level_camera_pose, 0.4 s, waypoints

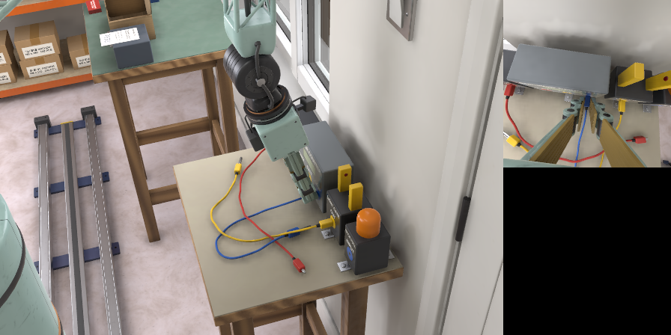R 53 902 983, 28 96 8, 27 0 -96, 13. Camera 1758, -5 65 76, 100 7 0
R513726496528596508527500404013

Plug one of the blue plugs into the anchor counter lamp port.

R514726496528596507526500404036
